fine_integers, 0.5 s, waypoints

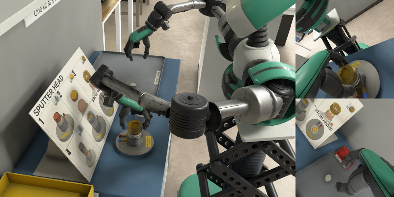R 469 -229 1019, 1 0 -100, 96 26 1, 46, tips 15 17 125, 24 77 125, 7 77 125, -10 41 66, -21 39 60. L 462 141 943, 0 0 -100, 99 16 0, 58, tips 16 -11 124, 24 -83 125, 6 -83 125, -10 -40 63, -21 -39 59. Base. Camera 417 956 1643, 0 -81 -58, -100 -3 3
46936,-22949,101928,19003,24910,70,4581,1484,1657,12459,2399,7747,12541,652,7729,12479,-982,4067,6639,-2131,3934,5983,46187,14119,94345,-20365,-23917,-5,5755,1555,-1061,12429,2393,-8293,12545,590,-8338,12523,-1012,-3999,6322,-2133,-3901,5876,0,0,0

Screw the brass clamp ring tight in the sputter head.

46932,-22936,101961,18999,24904,68,4586,1491,1645,12459,2397,7752,12538,649,7734,12475,-984,4067,6643,-2110,3936,5995,46124,14156,94407,-6002,-30822,37,5744,1456,-1060,12429,2393,-8348,12544,582,-8375,12529,-1009,-3995,6624,-2113,-3945,5858,4,8,4
